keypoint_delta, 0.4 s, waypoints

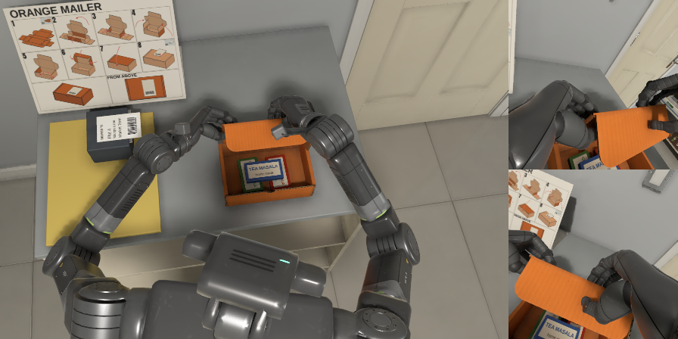R 75 1034 591, -36 93 9, -15 -15 98, 25, tips 17 29 123, 21 68 125, 4 69 125, -13 73 121, -28 68 110. L -21 1074 601, 89 46 2, 3 -1 -100, 6, tips 12 -34 124, 21 -54 124, 4 -55 124, -12 -57 120, -28 -55 110. Base. Camera 2048, 2 91 42, 100 -2 0

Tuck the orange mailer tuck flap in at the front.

R499503503502501491500502500t499494501i500498500m500498500r500501501l500500499 L493499499500501491500502509t501505500i500491500m500492500r500492501l500491500 B500500500
